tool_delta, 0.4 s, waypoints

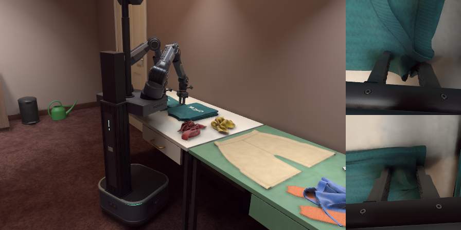R 91 691 2238, -3 100 6, 56 7 -83, 39. L -83 691 2127, -4 100 5, 56 6 -83, 39. Base. Camera 1491, 1 33 94, 100 -2 0

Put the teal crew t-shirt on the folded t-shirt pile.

R500496503501499499485 L499496502499501500485 B500499500
